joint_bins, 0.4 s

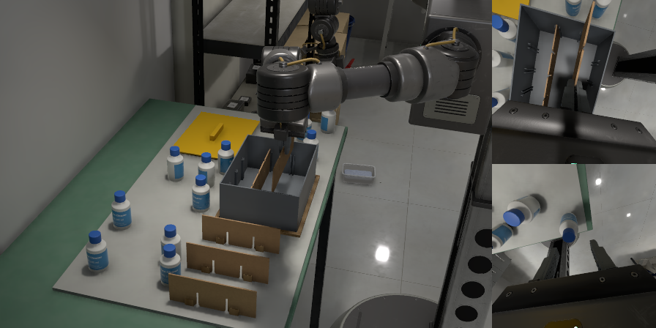R joints 100 39 -116 126 -70 7 -5, 373 -262 986, -21 0 -98, -1 -100 0, 59. L joints 92 42 -101 126 -63 -2 -97, 426 176 1010, 1 -32 -95, -100 -2 -1, 2. Torso joints 826. Base. Camera 140 1561 1824, 23 -82 -52, -96 -28 2

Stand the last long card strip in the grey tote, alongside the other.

128 128 128 128 128 128 127 138 102 129 123 113 142 110 103 0 128 128 128 128
